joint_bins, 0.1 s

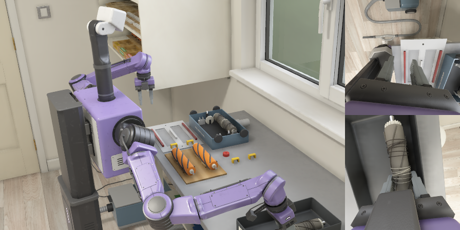R joints 150 119 46 93 -80 -100 19, 401 -648 37, 34 -4 -94, -11 -99 0, 44. L joints 151 99 47 129 -32 -138 -22, 355 380 157, 0 0 -100, 94 -33 0, 42. Torso joints 672. Base. Camera -382 -1545 964, 38 84 -40, 90 -44 -6

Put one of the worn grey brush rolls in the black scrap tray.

128 128 128 128 128 128 128 82 128 128 128 128 128 128 128 114 128 128 128 128
